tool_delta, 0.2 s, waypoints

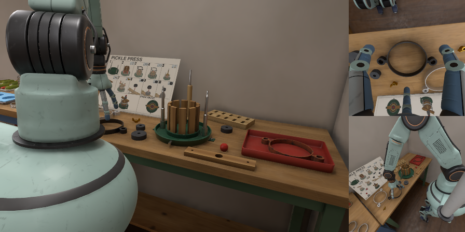R -282 283 869, 0 100 0, -52 0 86, 142, tips 0 -82 147, 71 41 147, -71 41 147. Base. Camera 366, 1 32 95, 100 -2 0

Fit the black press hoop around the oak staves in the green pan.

R484509521t500500500i500499500m500500500 B500500500
